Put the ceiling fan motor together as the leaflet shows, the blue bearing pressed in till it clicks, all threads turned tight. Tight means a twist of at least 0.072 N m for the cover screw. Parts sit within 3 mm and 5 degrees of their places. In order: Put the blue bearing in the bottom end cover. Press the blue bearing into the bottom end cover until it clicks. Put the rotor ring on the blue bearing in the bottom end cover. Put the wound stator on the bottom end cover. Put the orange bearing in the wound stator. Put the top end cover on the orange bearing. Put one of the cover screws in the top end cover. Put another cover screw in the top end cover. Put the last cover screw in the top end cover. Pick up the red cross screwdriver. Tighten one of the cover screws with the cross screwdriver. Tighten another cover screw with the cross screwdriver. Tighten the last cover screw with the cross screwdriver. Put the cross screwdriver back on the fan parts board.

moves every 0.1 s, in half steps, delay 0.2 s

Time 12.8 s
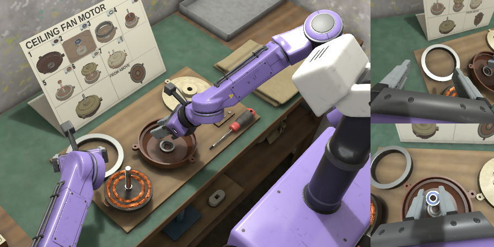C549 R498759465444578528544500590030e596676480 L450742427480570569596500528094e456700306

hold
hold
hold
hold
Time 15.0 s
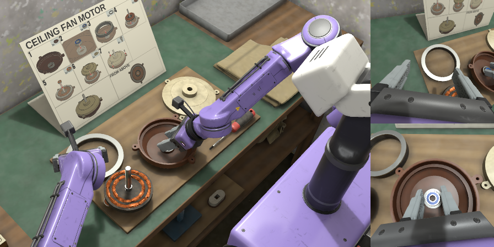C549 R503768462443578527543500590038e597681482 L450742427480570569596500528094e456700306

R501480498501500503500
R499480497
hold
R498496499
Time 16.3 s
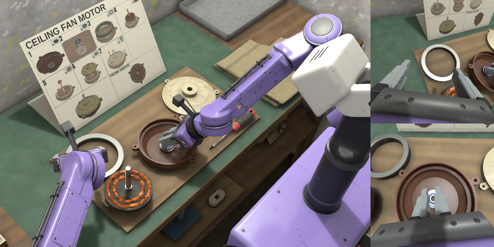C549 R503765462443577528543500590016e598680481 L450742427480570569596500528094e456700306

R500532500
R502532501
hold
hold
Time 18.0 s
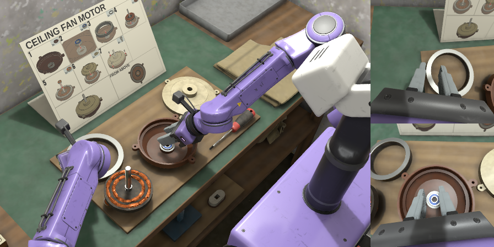C549 R502761462443577528544500590030e598678481 L442753435465574557585499553031e455703321

R378488497499532502500 L496532500496484498500
R378492497501532503500
R383498497501532503500
R395506498501532503500
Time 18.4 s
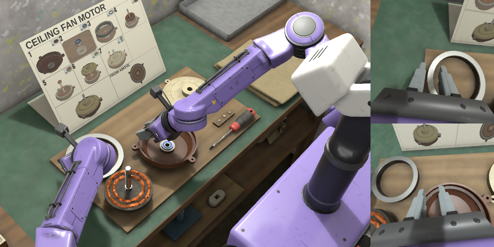C549 R486757462447577536556500583030e582677476 L440762437457576548575500566031e456705328

R427524497501528503500
R461536500502522501500
R487532500
hold
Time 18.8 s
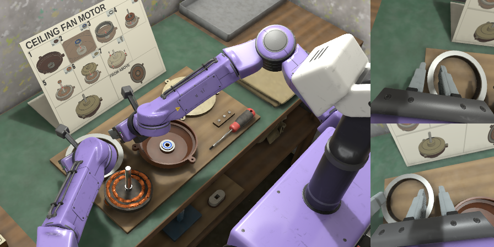C549 R469758462454577545570500571030e564681466 L440762437457577548574500567031e456705329

R502508501
hold
hold
hold
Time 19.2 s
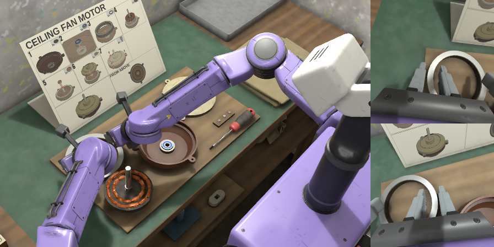C549 R467762462456576548574500567030e561683464 L440762437457577548574500567031e456705329

R502514501498500499500 L500514500
R501526503 L498526499500498500500
R501536503 L497536501
R499534502 L497534501
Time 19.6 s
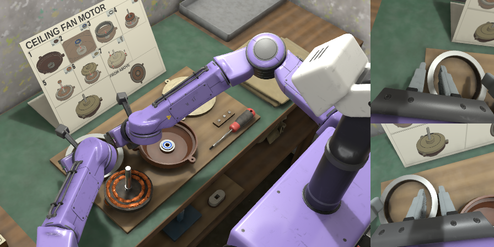C549 R467762462456576548574500567030e560684464 L440762437457576548574500567031e456705329

R500526500 L500524500
hold
hold
R503500499500500500470 L502502501500500500470
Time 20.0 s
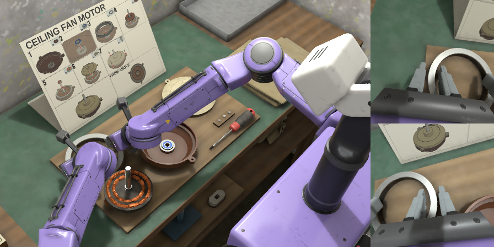C549 R467768462457577548574500567030e560687464 L439768437456577547574500568031e457708329

hold
R500500500 L500500500
hold
hold
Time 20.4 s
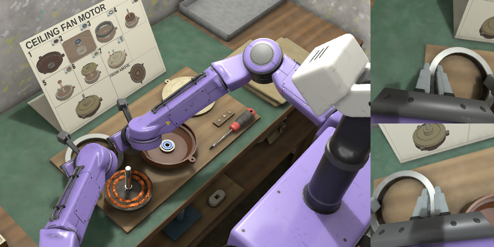C549 R467768462457577548574500567014e559687463 L440768437457577547574500567015e457708330

hold
R502496501 L496498498
R502482501 L498482499500498500500
R502464501 L497464501
R506446507 L500446504e497484501
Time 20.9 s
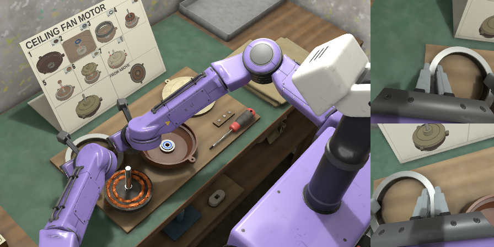C549 R467768462457577548574500567014e559687463 L440768437457577548574500567014e457708329

R512436512 L506436511
R521436527 L517436525
R532440541 L527438541
R553446553 L547446552
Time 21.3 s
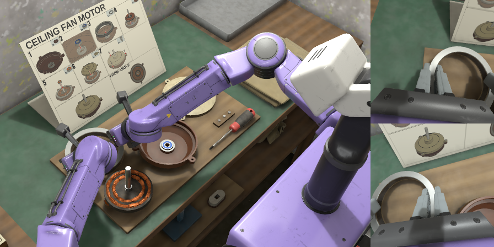C549 R467761463457577548574500567014e561684464 L441761438458577547574500567014e456706329

R574454554 L567452555
R595466548 L588466547
R608480538 L602478538
R613490532 L609488530
